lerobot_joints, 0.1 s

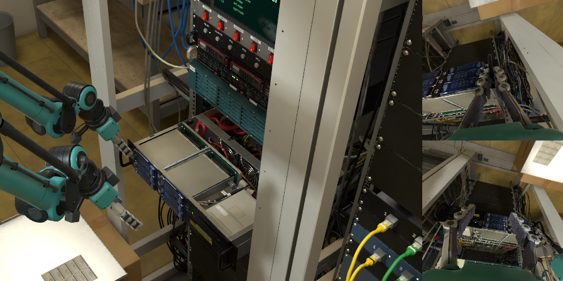R joints -40 32 146 -19 69 43, 514 126 113, 47 0 -88, 0 100 0, 80. L joints 21 47 143 10 66 -23, 658 374 59, 43 0 -90, 0 100 0, 7. Torso joints 254. Camera 78 -712 1125, 48 59 -64, 79 -61 3
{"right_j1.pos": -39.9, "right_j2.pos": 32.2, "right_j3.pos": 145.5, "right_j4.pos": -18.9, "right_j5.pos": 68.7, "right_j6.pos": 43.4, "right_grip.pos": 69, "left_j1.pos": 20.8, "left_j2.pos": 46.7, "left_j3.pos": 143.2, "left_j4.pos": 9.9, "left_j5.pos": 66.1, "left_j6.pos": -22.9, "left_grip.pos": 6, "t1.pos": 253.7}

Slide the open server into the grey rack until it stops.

{"right_j1.pos": -39.8, "right_j2.pos": 31.7, "right_j3.pos": 145.4, "right_j4.pos": -18.9, "right_j5.pos": 68.8, "right_j6.pos": 43.4, "right_grip.pos": 100, "left_j1.pos": 18.5, "left_j2.pos": 53.9, "left_j3.pos": 134.3, "left_j4.pos": 9.2, "left_j5.pos": 64.6, "left_j6.pos": -20.7, "left_grip.pos": 0, "t1.pos": 253.6}
